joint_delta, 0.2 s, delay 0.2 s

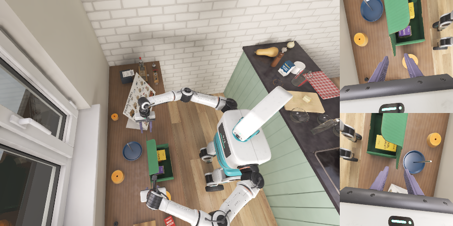R joints 100 19 -82 42 -78 94 -70, 637 -159 241, 6 28 -96, 99 8 9, 51. L joints 108 35 -97 61 -68 87 -60, 605 225 243, 11 -27 -96, -99 -7 -9, 52. Torso joints 386. Base. Camera 513 319 1306, -5 -50 -87, -100 9 0

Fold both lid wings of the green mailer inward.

R478498497511495476514500 L474489498488492477490500 B500500500
